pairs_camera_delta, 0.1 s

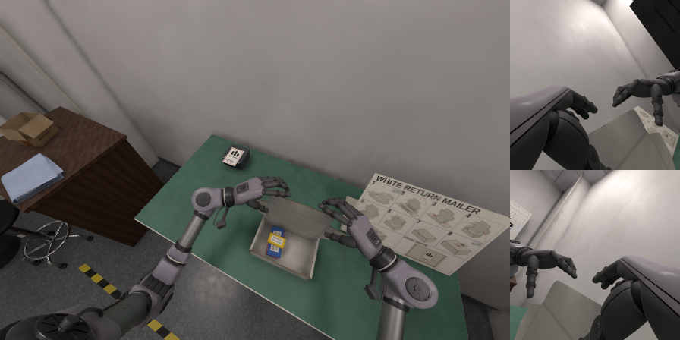R 217 154 517, -57 -13 81, -23 -92 -31, 96, tips 15 -9 124, 26 102 126, 5 102 125, -16 102 122, -39 98 105. L 68 103 555, 81 35 47, -57 65 50, 95, tips 15 8 124, 26 -102 126, 5 -103 126, -16 -102 122, -39 -99 105. Base. Camera 1649, 0 -58 -81

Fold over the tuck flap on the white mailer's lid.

R: position x=-1 y=+1 z=+8 grip=-1 thumb thumb_x=+0 thumb_y=+0 thumb_z=+0 index index_x=+0 index_y=+1 index_z=+0 middle middle_x=+0 middle_y=+0 middle_z=+0 ring ring_x=+0 ring_y=+0 ring_z=+0 little little_x=-1 little_y=+1 little_z=-1 | L: position x=+4 y=+1 z=+6 thumb thumb_x=+0 thumb_y=-1 thumb_z=+0 index index_x=+0 index_y=+0 index_z=+0 middle middle_x=+0 middle_y=+1 middle_z=+0 ring ring_x=+0 ring_y=+1 ring_z=+0 little little_x=+0 little_y=-1 little_z=+0 | base forward=+0 left=+0 turn_left=+0.0
